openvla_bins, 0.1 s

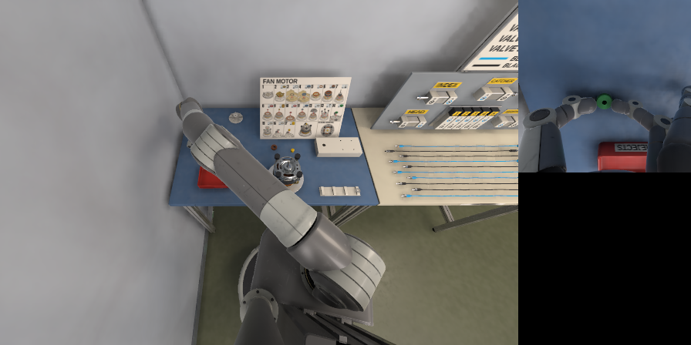R -274 -114 1042, 0 47 88, 100 3 -2, 22, tips 0 -25 158, 30 125 157, 0 20 160, -30 125 157. Base. Camera 873, 0 -47 -88

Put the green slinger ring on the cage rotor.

128 128 128 128 128 128 24 128 128 128 128 128 128 128 127 128 128 128 128 128 128 128
